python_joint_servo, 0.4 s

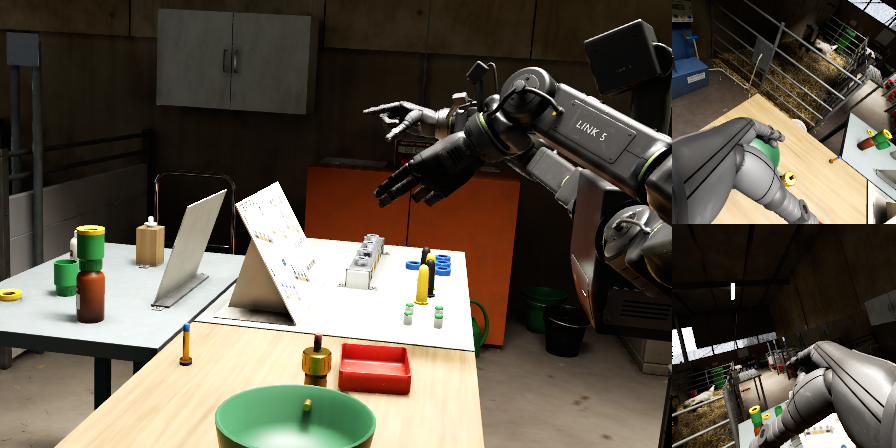R joints 120 70 -90 138 32 -75 135, 505 -213 1265, 82 45 -35, 57 -71 43, 60, tips 13 -11 103, 13 88 104, 5 36 62, -8 33 56, -18 33 50. L joints 34 103 6 134 101 -66 125, 403 255 1214, 45 -75 -49, -65 -65 40, 81, tips 13 11 103, 20 -89 104, 5 -89 105, -9 -34 56, -18 -33 50. Torso joints 682. Base. Camera 331 1271 1339, 16 -97 -18, -98 -17 6
right.servo_j([2.089, 1.226, -1.573, 2.409, 0.554, -1.302, 2.361])
right.gripper.move(0.060)
right.move_thumb(0.013, -0.011, 0.103)
right.move_index(0.013, 0.088, 0.104)
right.move_middle(0.005, 0.036, 0.062)
right.move_ring(-0.008, 0.033, 0.056)
right.move_little(-0.018, 0.033, 0.050)
left.servo_j([0.595, 1.799, 0.106, 2.346, 1.764, -1.145, 2.183])
left.gripper.move(0.081)
left.move_thumb(0.013, 0.011, 0.103)
left.move_index(0.020, -0.089, 0.104)
left.move_middle(0.005, -0.089, 0.105)
left.move_ring(-0.009, -0.034, 0.056)
left.move_little(-0.018, -0.033, 0.050)
torso.move(0.682)
base.move(0.000, 0.000, 0.000)

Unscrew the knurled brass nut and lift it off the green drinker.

right.servo_j([2.088, 1.208, -1.574, 2.400, 0.552, -1.309, 2.363])
right.move_thumb(0.013, -0.010, 0.103)
right.move_index(0.014, 0.089, 0.104)
right.move_ring(-0.009, 0.033, 0.056)
left.servo_j([0.605, 1.785, 0.089, 2.335, 1.758, -1.152, 2.171])
left.move_thumb(0.013, 0.010, 0.103)
base.move(0.009, 0.016, -0.021)
